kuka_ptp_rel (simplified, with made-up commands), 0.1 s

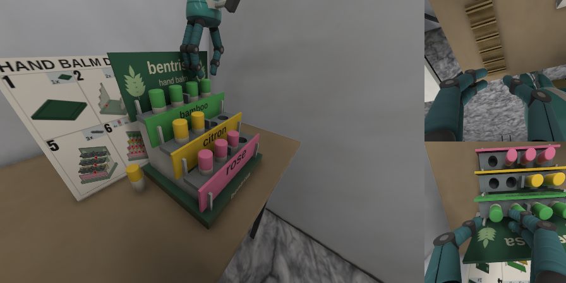R joints 98 59 -79 81 -79 88 110, 541 -230 246, -1 2 -100, -37 93 2, 46, tips 0 -32 146, 12 31 147, -12 31 147. L joints 102 119 -73 129 -64 96 -54, 270 399 342, 0 1 -100, 3 -100 -1, 26, tips 0 22 145, 12 -21 146, -12 -21 147. Torso joints 478. Base. Head -30 33. Camera 185 -44 291, 72 -42 -55, -50 -87 0

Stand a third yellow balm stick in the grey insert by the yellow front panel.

R: PTP_REL {A1 1.72, A2 -0.41, A3 0.83, A4 -0.06, A5 0.85, A6 1.91, A7 -0.97}
R: GRIP(48.1)
L: GRIP(26.3)
